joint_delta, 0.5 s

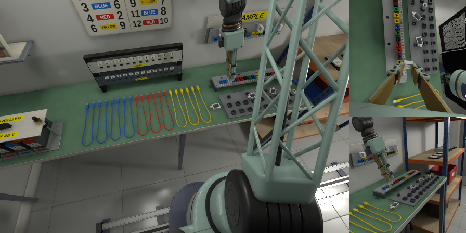R joints 16 39 109 -20 45 100, 648 -264 968, -26 -18 -95, -95 20 22, 31. Torso joints 163. Base. Camera 49 195 1579, 53 -12 -84, -22 -98 0

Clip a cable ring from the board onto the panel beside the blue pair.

R394501553195473809492 B500500500
